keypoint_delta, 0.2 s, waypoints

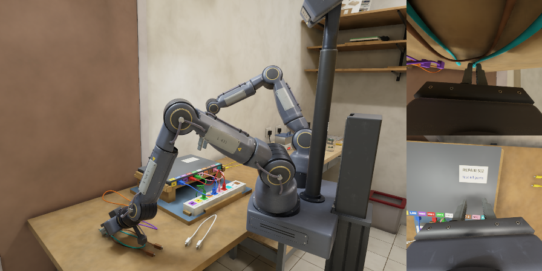R 2 337 1300, -21 97 15, 57 0 82, 36. L -332 523 824, -69 59 41, -51 0 -86, 9. Base. Camera 543, 0 21 98, 100 -2 0

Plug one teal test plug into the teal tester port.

R500500500 L497460502511511505503511490 B500500500
